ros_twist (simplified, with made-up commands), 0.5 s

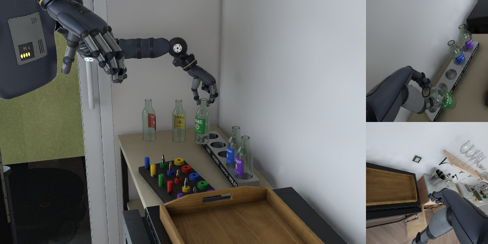R 456 -255 566, 0 0 -100, 100 0 0, 96, tips 15 -12 123, 21 106 124, 4 106 125, -13 107 122, -28 104 102. L 380 630 210, -2 0 -100, -98 -18 2, 19, tips 15 -29 124, 24 -63 126, 6 -63 126, -10 -43 56, -22 -42 51. Base. Camera 939 -1048 819, -33 87 -36, 93 36 0

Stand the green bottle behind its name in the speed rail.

right_twist: {linear: {x: 0.000, y: 0.000, z: 0.000}, angular: {x: 0.00, y: 0.00, z: 0.00}}
right_gripper: {position: 0.096}
right_thumb: {thumb_x: 0.000, thumb_y: 0.000, thumb_z: 0.000}
right_index: {index_x: 0.000, index_y: 0.000, index_z: 0.000}
right_middle: {middle_x: 0.000, middle_y: 0.000, middle_z: 0.000}
right_ring: {ring_x: 0.000, ring_y: 0.000, ring_z: 0.000}
right_little: {little_x: 0.000, little_y: 0.000, little_z: 0.000}
left_twist: {linear: {x: 0.098, y: 0.036, z: -0.002}, angular: {x: -0.01, y: -0.01, z: -0.79}}
left_gripper: {position: 0.004}
left_thumb: {thumb_x: 0.000, thumb_y: 0.000, thumb_z: 0.000}
left_index: {index_x: 0.000, index_y: 0.000, index_z: 0.000}
left_middle: {middle_x: 0.000, middle_y: 0.000, middle_z: 0.000}
left_ring: {ring_x: 0.000, ring_y: 0.000, ring_z: 0.000}
left_little: {little_x: 0.000, little_y: 0.000, little_z: 0.000}
cmd_vel: {linear: {x: 0.000, y: 0.000}, angular: {z: 0.000}}
